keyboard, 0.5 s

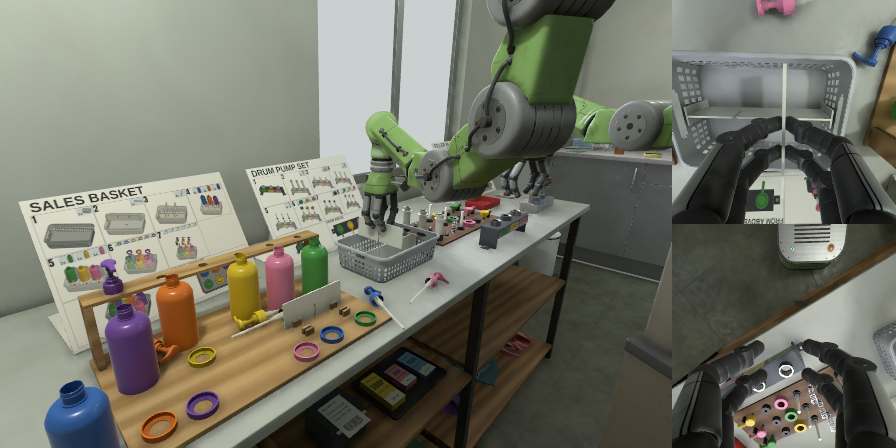R 536 237 1030, 0 100 0, -97 0 -23, 41, tips 18 -29 147, 18 28 147, -18 28 147, -18 -28 147. L 119 314 947, 0 100 1, -72 0 -69, 0, tips 19 6 145, 18 -7 146, -18 -6 146, -18 6 146. Base. Camera 1276, 0 31 95, 100 0 0

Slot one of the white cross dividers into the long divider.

L> a1 f21
